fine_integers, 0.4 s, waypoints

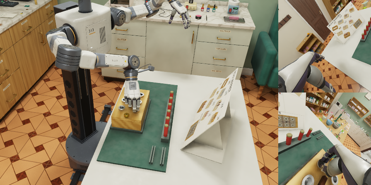R 542 -164 975, 2 0 -100, 70 -71 1, 10, tips 14 35 123, 20 61 125, 4 61 125, -10 40 66, -22 39 59. L 398 425 1194, 0 0 -100, -100 0 0, 96, tips 15 12 123, 21 -106 124, 4 -106 125, -13 -107 122, -28 -104 102. Base. Camera 1189 -980 1810, -50 64 -58, 78 62 2
54208,-16448,97487,29006,11872,332,1031,1402,3550,12327,2015,6083,12485,443,6078,12494,-987,3980,6582,-2158,3880,5898,39816,42537,119395,-22187,22201,-58,9600,1502,1196,12309,2112,-10564,12424,402,-10617,12530,-1257,-10691,12154,-2815,-10436,10223,0,0,0

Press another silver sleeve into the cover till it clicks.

53265,-17004,97956,29062,11899,-2,994,1570,3473,12377,2062,6136,12565,480,5925,12591,-992,4013,6598,-2090,3911,5884,40304,42471,119298,-22208,22219,1,9600,1501,1196,12309,2112,-10564,12425,402,-10617,12531,-1257,-10691,12154,-2816,-10435,10223,-12,21,4
